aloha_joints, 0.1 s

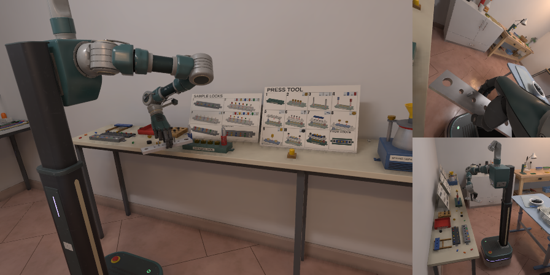R joints 75 51 -113 126 -101 100 32, 276 -221 84, 0 0 -100, -66 -75 0, 46, tips 15 17 125, 24 77 125, 7 78 125, -10 42 56, -22 41 51. Torso joints 772. Base. Camera -624 -863 457, 85 42 -31, 41 -91 -8
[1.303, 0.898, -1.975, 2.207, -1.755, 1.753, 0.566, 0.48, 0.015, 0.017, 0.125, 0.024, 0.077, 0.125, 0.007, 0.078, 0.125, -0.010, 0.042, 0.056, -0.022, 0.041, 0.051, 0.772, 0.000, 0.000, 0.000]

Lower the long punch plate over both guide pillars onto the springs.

[1.312, 0.908, -1.966, 2.200, -1.739, 1.755, 0.560, 0.33, 0.018, 0.051, 0.114, 0.022, 0.059, 0.122, 0.006, 0.060, 0.120, -0.011, 0.042, 0.057, -0.021, 0.041, 0.051, 0.772, 0.000, 0.000, 0.000]
